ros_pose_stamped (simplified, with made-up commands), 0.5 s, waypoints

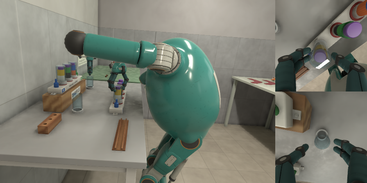R 643 -230 129, 0 0 -100, 49 -87 0, 66, tips 0 -42 146, 12 41 147, -12 41 147. L 303 51 119, 0 0 -100, -52 -86 0, 53, tips 0 36 145, 12 -35 147, -12 -34 146. Base. Camera -35 958 386, 23 -93 -28, -96 -26 7
right_pose: {position: {x: 0.6434, y: -0.2302, z: 0.1290}, orientation: {x: 0.968, y: 0.251, z: -0.002, w: 0.000}}
right_gripper: {position: 0.0664}
right_thumb: {thumb_x: 0.0000, thumb_y: -0.0423, thumb_z: 0.1456}
right_index: {index_x: 0.0115, index_y: 0.0413, index_z: 0.1467}
right_middle: {middle_x: -0.0115, middle_y: 0.0410, middle_z: 0.1467}
left_pose: {position: {x: 0.3029, y: 0.0514, z: 0.1188}, orientation: {x: 0.963, y: -0.269, z: -0.002, w: 0.000}}
left_gripper: {position: 0.0531}
left_thumb: {thumb_x: 0.0000, thumb_y: 0.0357, thumb_z: 0.1453}
left_index: {index_x: 0.0115, index_y: -0.0347, index_z: 0.1466}
left_middle: {middle_x: -0.0115, middle_y: -0.0344, middle_z: 0.1463}
base: {forward: 0.0000, left: 0.0000, turn_left: 0.000}

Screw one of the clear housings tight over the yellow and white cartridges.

right_pose: {position: {x: 0.6436, y: -0.2303, z: 0.1296}, orientation: {x: 0.968, y: 0.251, z: -0.002, w: 0.000}}
right_gripper: {position: 0.0667}
right_thumb: {thumb_x: 0.0000, thumb_y: -0.0422, thumb_z: 0.1456}
right_index: {index_x: 0.0115, index_y: 0.0421, index_z: 0.1466}
right_middle: {middle_x: -0.0115, middle_y: 0.0414, middle_z: 0.1467}
left_pose: {position: {x: 0.3042, y: 0.0511, z: 0.1189}, orientation: {x: 0.969, y: 0.245, z: -0.001, w: 0.001}}
left_gripper: {position: 0.0534}
left_thumb: {thumb_x: 0.0000, thumb_y: 0.0343, thumb_z: 0.1453}
left_index: {index_x: 0.0115, index_y: -0.0349, index_z: 0.1466}
left_middle: {middle_x: -0.0115, middle_y: -0.0345, middle_z: 0.1464}
base: {forward: 0.0001, left: -0.0004, turn_left: 0.000}
